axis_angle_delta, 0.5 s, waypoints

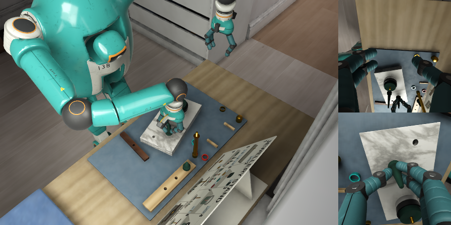R 447 -7 76, -13 -1 -99, -97 -18 13, 4, tips 0 -11 145, 12 10 147, -12 10 147. L 399 336 222, 0 0 -100, 100 1 0, 59, tips 0 39 145, 12 -38 146, -12 -38 147. Base. Camera 915 -479 980, -45 45 -77, 73 69 -2

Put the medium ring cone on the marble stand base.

right position: 0.0 0.0 -0.7; gripper: 0.3; thumb: 0.0 0.2 0.0; index: 0.0 -0.1 0.0; middle: 0.0 -0.2 -0.1
left gripper: 6.0; thumb: 0.0 0.0 0.0; index: 0.0 0.0 0.0; middle: 0.0 -0.1 0.0
